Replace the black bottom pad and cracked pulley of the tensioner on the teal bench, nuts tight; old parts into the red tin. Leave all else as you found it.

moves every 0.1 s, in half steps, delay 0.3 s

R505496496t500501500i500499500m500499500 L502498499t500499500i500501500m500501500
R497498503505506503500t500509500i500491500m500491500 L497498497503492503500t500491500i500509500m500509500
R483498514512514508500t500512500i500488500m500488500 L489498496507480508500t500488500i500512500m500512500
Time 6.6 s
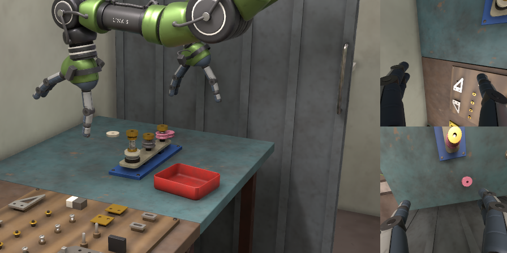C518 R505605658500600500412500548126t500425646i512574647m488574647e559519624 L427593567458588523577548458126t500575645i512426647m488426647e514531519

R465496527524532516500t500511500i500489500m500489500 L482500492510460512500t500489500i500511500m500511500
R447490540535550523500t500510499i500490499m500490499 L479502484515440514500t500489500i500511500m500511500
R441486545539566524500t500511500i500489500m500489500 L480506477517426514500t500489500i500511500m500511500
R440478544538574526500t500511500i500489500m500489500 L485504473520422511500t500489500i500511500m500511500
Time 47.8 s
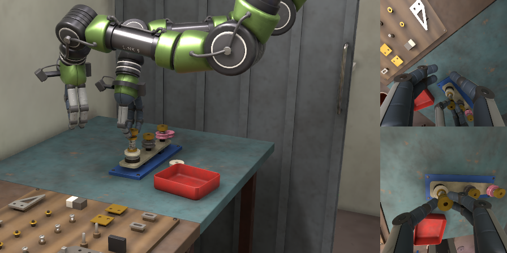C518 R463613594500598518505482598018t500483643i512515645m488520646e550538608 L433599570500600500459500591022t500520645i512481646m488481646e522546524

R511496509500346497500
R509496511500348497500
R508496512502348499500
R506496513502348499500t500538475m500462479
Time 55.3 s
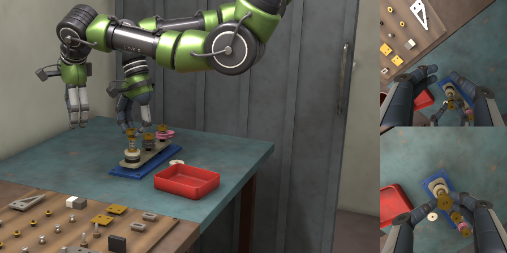C518 R465613595486598511426482565019t500482643i512518645m488518646e544533607 L433599570500600500459500591022t500520645i512481646m488481646e522546524

R501490510502348499500
R499490508501346502500
R497490508501346502500t500536476i500468482
R497488508501348502500
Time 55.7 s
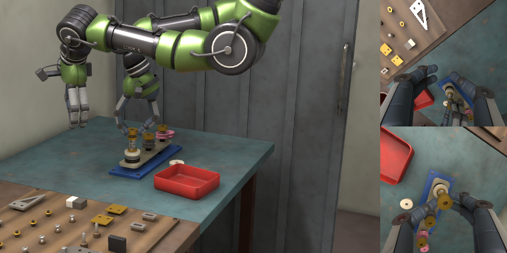C518 R465613595482598496403482483018t500483643i512518645m488518646e541531604 L433599570500600500459500591022t500520645i512481646m488481646e522546524

R497488505503348503500
R495488504503348503500
R496488501503348503500
R496488501501348502500
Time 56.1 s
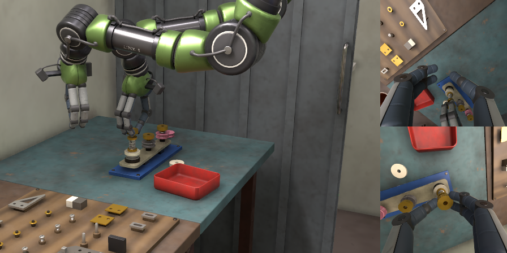C518 R464613596494598482463481409018t500483643i512518645m488518646e546535603 L433599570500600500459500591022t500520645i512481646m488481646e522546524

R500496500501348502500
R500500500501348502500
R500500500501370502500
R500498500501410502500t500536478
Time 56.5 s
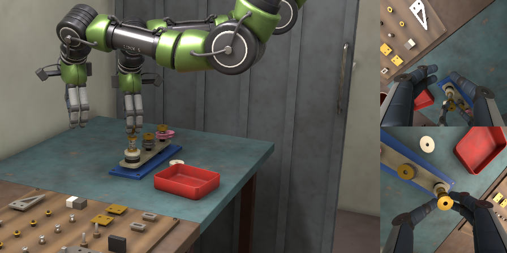C518 R463611596507598483539482410018t500483643i512518645m488518646e551539603 L433599570500600500459500591022t500520645i512481646m488481646e522546524

R501498502500450503500
R503498500498478501500t500534480i500470484m500467482
Rt500530484i500474487m500471485
R504498502500498500500t500525488i500478489m500475488
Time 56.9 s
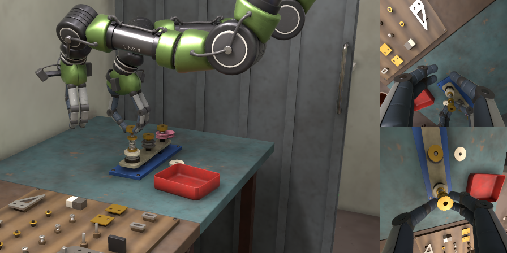C518 R463611596516598494591482462018t500483643i512518645m488518646e555542605 L433599570500600500459500591022t500520645i512481646m488481646e522546524

hold
Ri500478490
R503498500
hold
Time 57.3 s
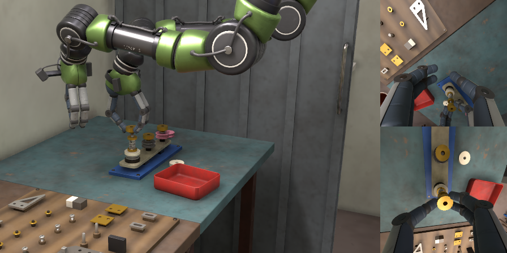C518 R463611596516598495594483472019t500482643i512517645m488518646e556542605 L433599570500600500459500591022t500520645i512481646m488481646e522546524

R503500497
hold
hold
hold
R503476503 L516482513500504500500
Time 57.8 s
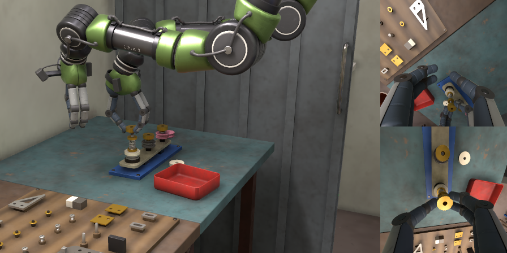C518 R463611596516599495594483472019t500482643i512517645m488518645e556542605 L433599570500600500459500591022t500520645i512481646m488481646e522546524

R503456513500502500500 L533468527500508500500
R505450543500510500500 L561466550500516500500
R508460577500516500500 L584478567500522500500
R508480611500522500500t500530484i500475488m500472486 L600496580500526500500
R508496630500526500500t500534480i500472485m500469483 L604512585500526500500
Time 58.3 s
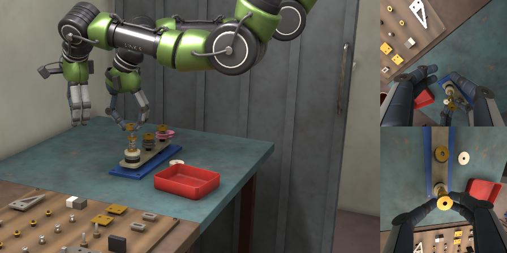C518 R463609596516599495594483471019t500482643i512517645m488518645e557542605 L435597572500600500460500592022t500520645i512481646m488481646e523547525

R509514640500528500500t500537476i500469483m500466480 L600532583500526500500
R509528640500530500500m500466481 L589546574500524500500
R509542637500528500500t500535479i500471485m500468483 L568558555500518500500
R507550631500528500500t500530484i500475488m500472486 L547558536502512499500
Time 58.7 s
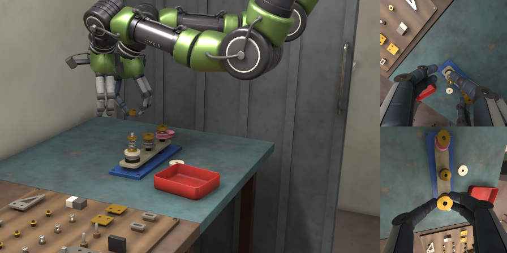C518 R464604612516599493590483461019t500482643i512517645m488518645e558543611 L450595584500600500473500596022t500520645i512481646m488481646e531549526

R508562617503524500500t500531483i500474487m500471485 L526544518
R507572600503522500500t500535479i500471485m500468483
R507578573501516502500t500537477i500469484m500466481
R505574546
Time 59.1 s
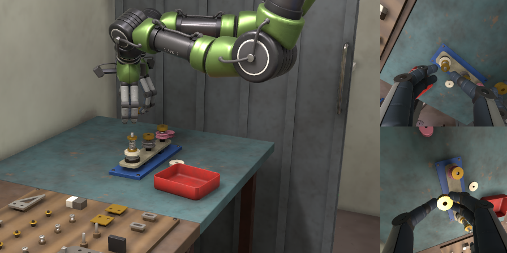C518 R466611636515598490582482446019t500482643i512517644m488518645e557543619 L463604594500600499485501599022t500520645i512481646m488481646e537551527

R505550522501504502500
R502524509
hold
R502498499t500533481i500472486m500470484
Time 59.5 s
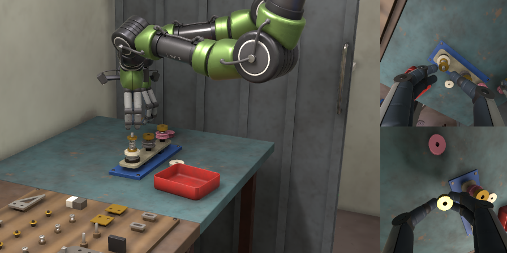C518 R466624650514598488576482438018t500482643i512517644m488518645e552539625 L464607595500600500486500599022t500520645i512481646m488481646e537551527

Rt500528486i500477489m500474487
Rt500525488i500479490m500476488
hold
hold
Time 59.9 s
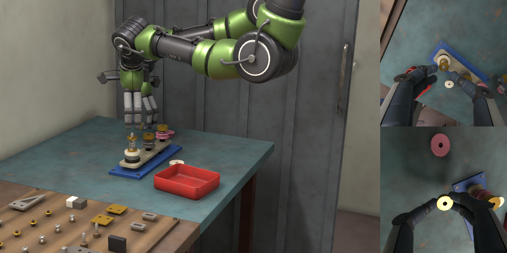C518 R466627651513599489576483437019t500482643i512517644m488518645e551538626 L464607595500600500486500599022t500520645i512481646m488481646e537551527

R500498497
hold
hold
hold
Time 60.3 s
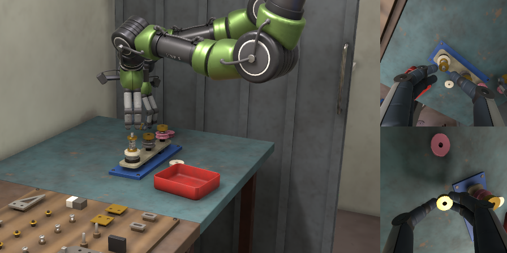C518 R466627651513599489576483437019t500481644i512517644m488518645e551538626 L464607595500600500486500599022t500520645i512481646m488481646e537551527

L500516500
L498532501
L500538500
L500532500
hold
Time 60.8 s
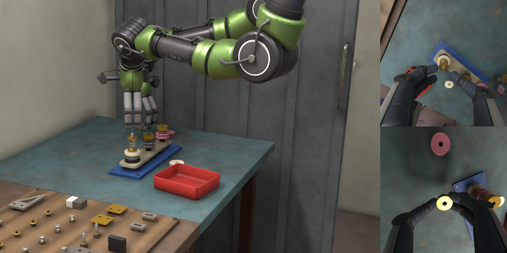C518 R466627651513599489576483437019t500481644i512517644m488518645e551538626 L464608595500600500486500599022t500520645i512481646m488481646e537551527

L503508500
L503500500501500502500
Lt500496500i500504500m500504500
Lt500495500i500505500m500505500
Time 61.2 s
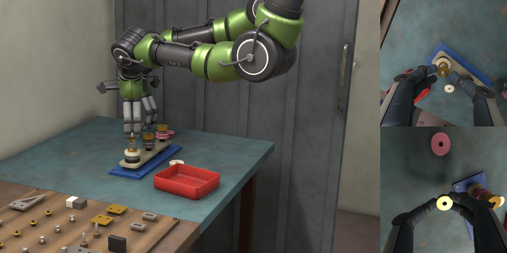C518 R466627651513599489576483437019t500481644i512517644m488518645e551538626 L464614596500600500486500599022t500520645i512481646m488481646e536551528

Lt500495500
Lt500495500i500505500m500505500
Lt500495500i500505500m500505500
Lt500495500i500505500m500505500
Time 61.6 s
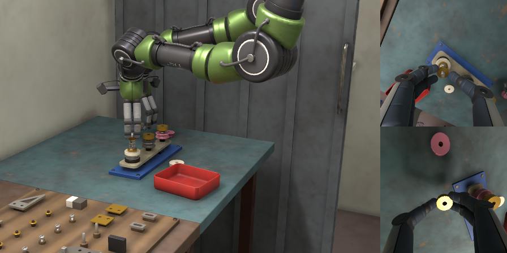C518 R466627651513599489576483437019t500481644i512517644m488518645e551538626 L464614596500600500486500599017t500518645i512483647m488483647e537551527

Lt500495500i500505500m500505500
Lt500495500i500501500m500500499
Lt500495498i500504498m500505498
Lt500484491i500513494m500514494
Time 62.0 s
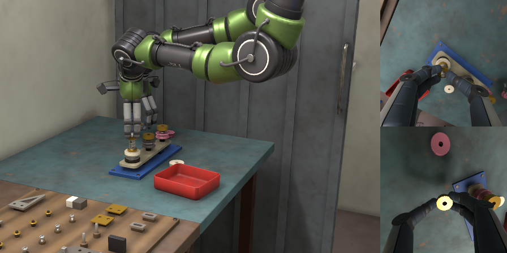C518 R466627651513599489576483437019t500481644i512517644m488518645e551538626 L464614596500600500486500599006t500512646i512488647m488488647e537551527

Lt500474483i500522489m500523489
Lt500471481i500525487m500526487
hold
hold
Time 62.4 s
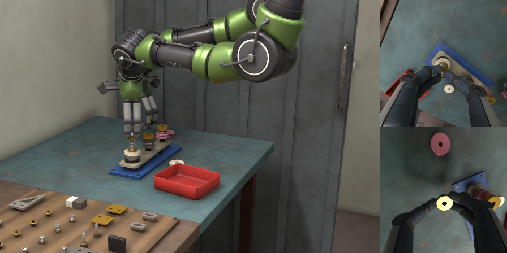C518 R466627651513599489576483437019t500481644i512517644m488518645e551538626 L464614596500600500486500599005t500510646i512489647m488488647e537551527

L503468497
L500440494
L492436481
L482460463
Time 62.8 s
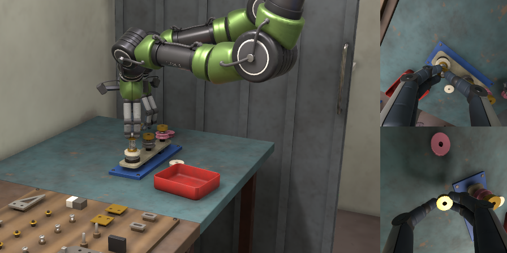C518 R466627651513599489576483437019t500481644i512517644m488518645e551538626 L464614596500600500486500599005t500510645i512489647m488488647e537551527

L469508439
L458552423
L458594423
L464614433
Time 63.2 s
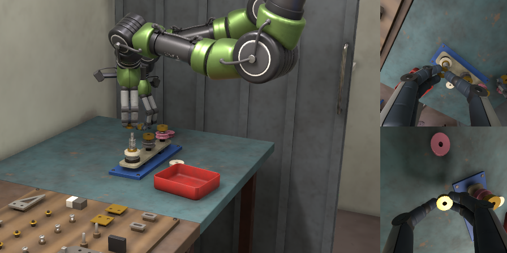C518 R466627651513599489576483437019t500481644i512517644m488518645e551538626 L462605592500600500486499599005t500510645i512489647m488487647e537551526

L477620454498500501500
L489612472
L498586489
L500556494t500472482i500525487m500526487
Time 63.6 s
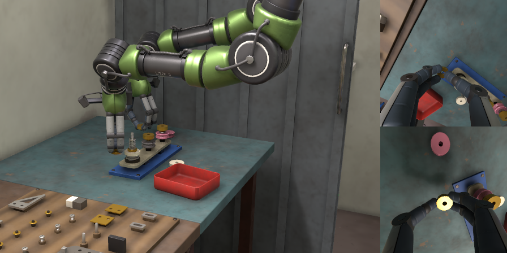C518 R466627651513599489576483437019t500481644i512517644m488518645e551538626 L454621580500600500486500599005t500510645i512489647m488487647e534551524

L502530499t500480488i500517491m500519491
Lt500497497i500503497m500505497
Lt500509500i500493499m500494499
Lt500511501i500491500m500492499
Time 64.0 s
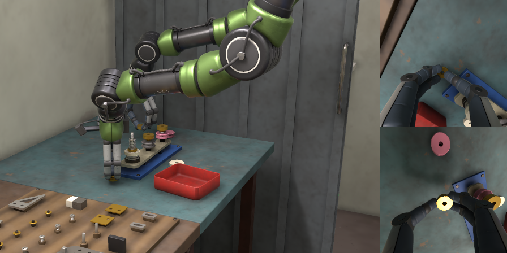C518 R466627651513599489576483437019t500481644i512517644m488518645e551538625 L453635578500600500486500599005t500510645i512488647m488487647e530549525

Lt500511502i500491501
Lt500505501i500496501
Lm500499500
hold
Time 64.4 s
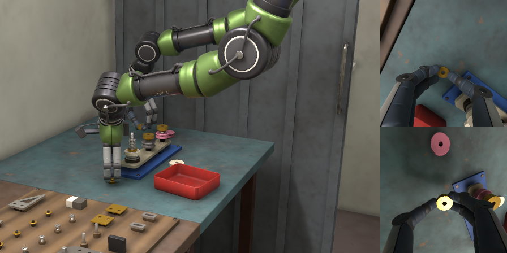C518 R466627651513599489576483437019t500481644i512517644m488518645e551538625 L453636578500600500486500599018t500518645i512483646m488483646e529549525

hold
L503470500
L505438503
L510406515
L519390526t500501500i500499500m500499500
L527386540
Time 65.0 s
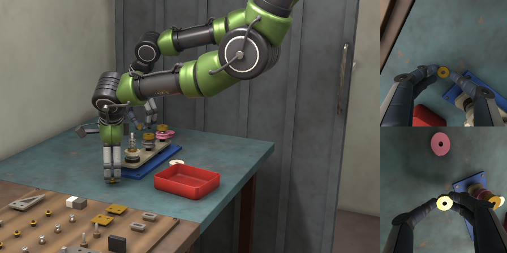C518 R466627651513599489576483437019t500481644i512517644m488518645e551538626 L453635578500600500486500599023t500521646i512480647m488480646e529549525

L534392555
L539412567
L543436571
L536478561
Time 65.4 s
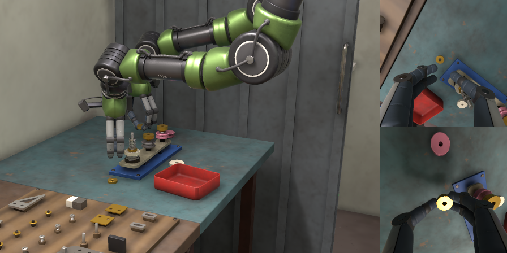C518 R466627651513599489576483437019t500481644i512517644m488518645e551538626 L456618582499600500486500599025t500522646i512480647m488480646e535551524

L526516543
L515552524
L508570509
L504566502
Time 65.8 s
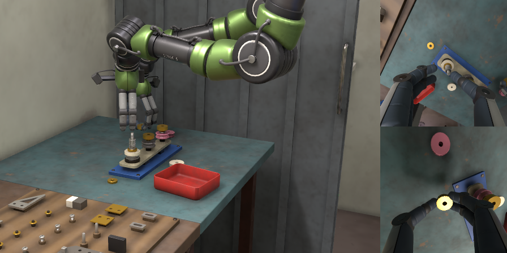C518 R466627651513599489576483437019t500481644i512517644m488518645e551538626 L462607593499600500486500599025t500522646i512479647m488479646e537551526

L503550497
L503528497
hold
hold
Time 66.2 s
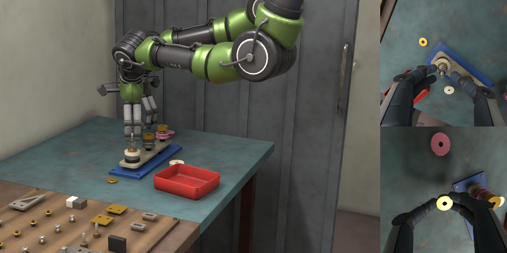C518 R466627651513599489576483437019t500481644i512517644m488518645e551538626 L464617596500600499486501599025t500522646i512479647m488479646e536551528

Lt500496500i500505500m500503500
Lt500495500i500506500m500504500
Lt500495500i500506500m500504500
Lt500495500i500506500m500504500
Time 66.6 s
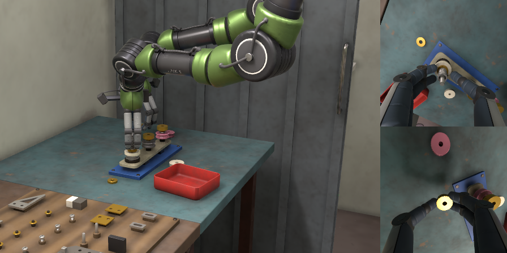C518 R466627651513599489576483437019t500481644i512517644m488518645e551538626 L464620596500600500486500599025t500522646i512479647m488479646e536550528

Lt500495500i500506500m500504500
Lt500495500i500506500m500504501
Lt500495500i500506500m500504501
Lt500499500i500501499m500505500
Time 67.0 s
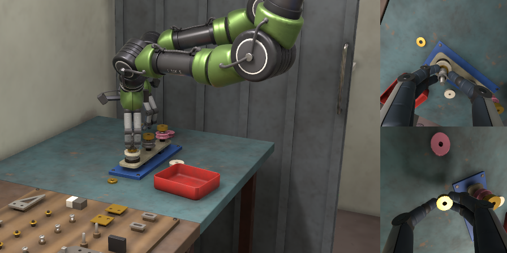C518 R466627651513599489576483437019t500481644i512517644m488518645e551538626 L464620596500600500486500599014t500516646i512486647m488483646e536550528

Lt500497498i500503498m500502498
Lt500493497i500506497m500504497
Lt500493497i500505498m500503498
Lt500495498
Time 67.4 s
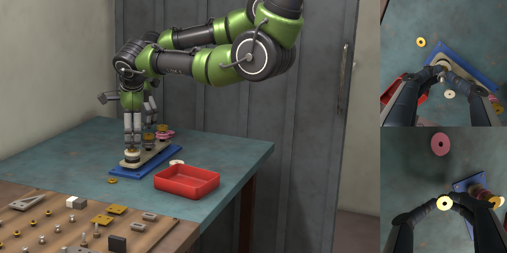C518 R466627651513599489576483437019t500481644i512517644m488518645e551538626 L464620596500600500486500599008t500513646i512490648m488487648e536550528

hold
hold
L502466499
L502434499
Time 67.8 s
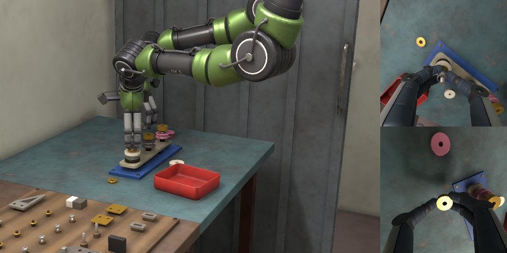C518 R466627651513599489576483437019t500481644i512517644m488518645e551538626 L464620596500600500486500599006t500512645i512490647m488487646e536550528

L500408500
L495408497
L471436491
L442476481
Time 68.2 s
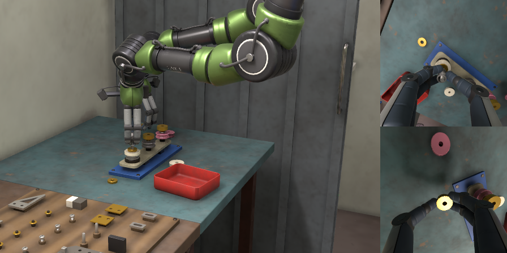C518 R466627651513599489576483437019t500481644i512517644m488518645e551538626 L464614596499600500486500599006t500512645i512490647m488487646e537551527

Rt500527487i500479491 L418528475
L407566472
L417598474m500504499
L432614479t500495498i500505498
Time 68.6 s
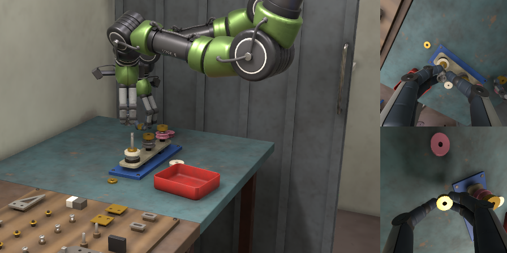C518 R466627651513599489576483437019t500481644i512517644m488518645e551538626 L460604595499600500486500599006t500512645i512490647m488487646e534550528

L457618484t500494498i500506498m500505498
L477608491
L493582495
L500554497t500495499i500504499m500504499
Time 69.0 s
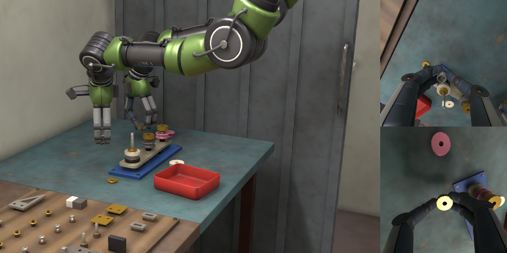C518 R466627651513599489576483437019t500481644i512517644m488518645e551538626 L445619591500600500486500599006t500512645i512490647m488487647e521544532

L503528497t500498500i500501500m500501500
Lt500501500i500499500m500499500
L504502499t500502500i500498500m500498500
Lt500503499i500497499m500497499
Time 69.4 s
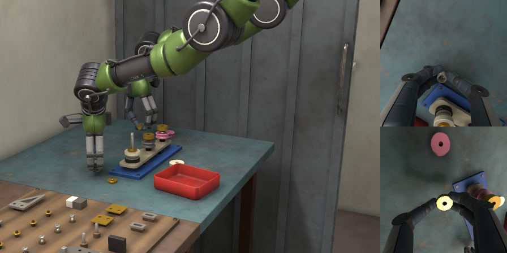C518 R466627651513599489576483437019t500481644i512517644m488518645e551538625 L441635590500600500486500599006t500512645i512490647m488487646e511537536

Lt500504500i500495500m500495500
Lt500508500i500490500m500492500
Li500492500m500496500
Lm500498500
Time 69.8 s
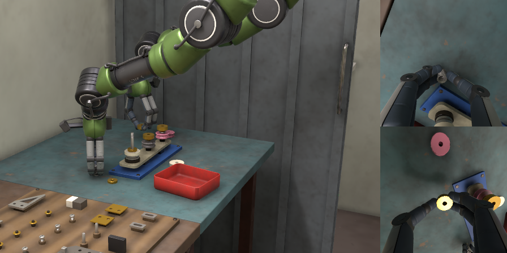C518 R466627651513599489576483437019t500481644i512517644m488518645e551538625 L441637590500600500486500599011t500514646i512488647m488485646e510536537

hold
hold
hold
hold
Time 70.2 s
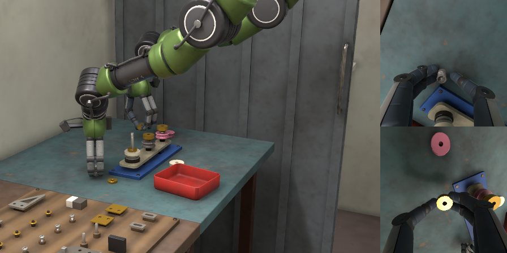C518 R466627651513599489576483437019t500481644i512517644m488518645e551538625 L441637590500600500486500599026t500522646i512479647m488479646e510536537

hold
L505496496
hold
hold
L504496499
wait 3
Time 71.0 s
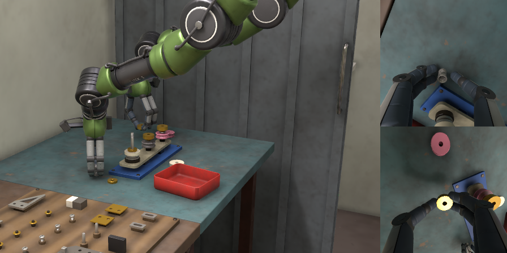C518 R466627651513599489576483437019t500481644i512517644m488518645e551538625 L441636590500600500486500599026t500522646i512479647m488479646e511537537

L503468500
L504436499
L514406501
L530392504t500499500
L552390511t500493498i500505499m500504499
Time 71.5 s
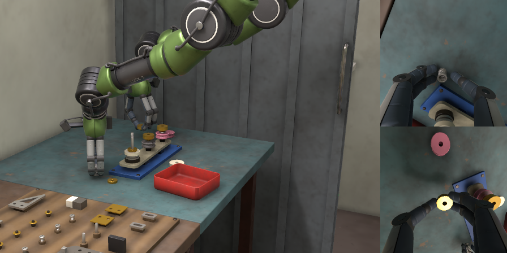C518 R466627651513599489576483437019t500481644i512517644m488518645e551538625 L441634590500600500486500599026t500522646i512479647m488479646e514539535

L570396517t500498500i500502500m500501500
L588418522t500492497i500507498m500506498
L595442524t500502501i500499501m500500501
L584480521i500498501m500499501
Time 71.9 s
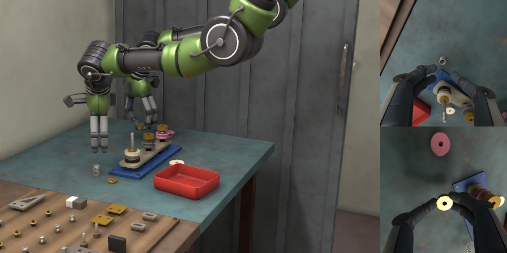C518 R466627651513599489576483437019t500481644i512517644m488518645e551538625 L445619591499600500486500599023t500520645i512480647m488480646e522545531

L563516515i500497501
L536552508
L517574504
L506570500
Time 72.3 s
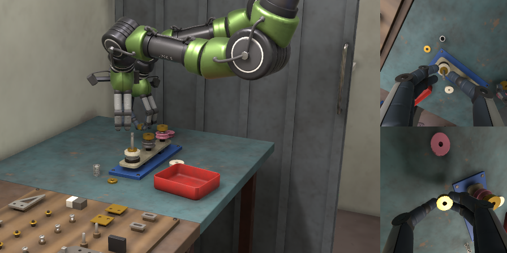C518 R466627651513599489576483437019t500481644i512517644m488518645e551538626 L460608594499600500486500599019t500518645i512482647m488482646e535550528

L502552499
L502528499
hold
hold
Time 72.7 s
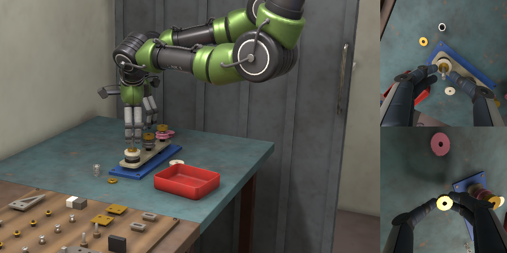C518 R466627651513599489576483437019t500481644i512517644m488518645e551538626 L464618595500600500486500599022t500520646i512481647m488481647e536551528

Lt500495500i500505500m500504500
Lm500505500
Lt500494500i500506500m500505500
Lt500494500i500506500m500505500
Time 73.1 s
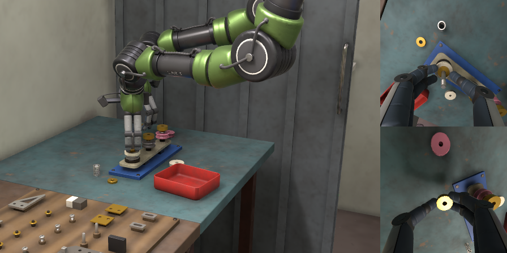C518 R466627651513599489576483437019t500481644i512517644m488518645e551538625 L464622595500600500486500599022t500520646i512481647m488481647e536551528

Lt500494500i500506500m500505500
Lt500494500i500506500m500505500
Lt500499500i500501500m500505500
Lt500498499i500502499m500501499
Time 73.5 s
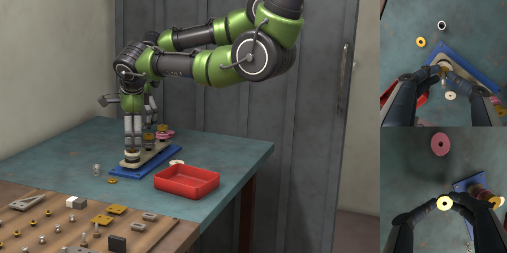C518 R466627651513599489576483437019t500481644i512517644m488518645e551538626 L464622595500600500486500599010t500514646i512487647m488486647e536551528

Lt500487494i500511495m500509496
Lt500476487i500519491m500518491
Lt500469480i500526486m500524487
Lt500469480
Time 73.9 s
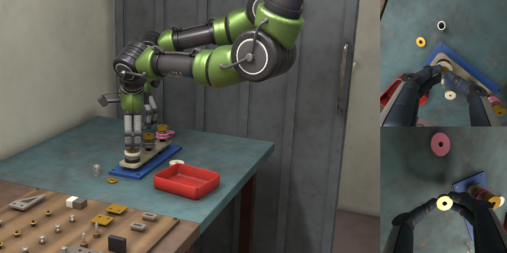C518 R466627651513599489576483437019t500481644i512517644m488518645e551538626 L464622595500600500486500599005t500512646i512489647m488489647e536551528

Lt500471482i500523488m500523488
Lt500476487i500519491m500518491
Lt500474486i500521490m500520490
Lt500472483i500523488m500523488
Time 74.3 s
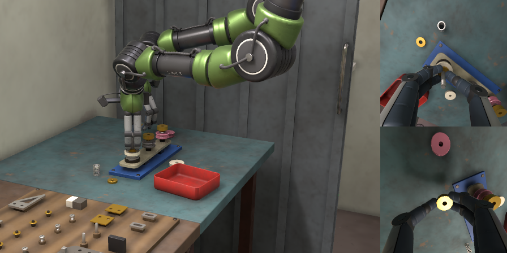C518 R466627651513599489576483437019t500481644i512517644m488518645e551538626 L464622595500600500486500599004t500511646i512490647m488489647e536551528

Lt500469481i500525487m500525487
L503482497
L503450497
L503418497
L503396497
L503408485t500472483i500523488m500523488
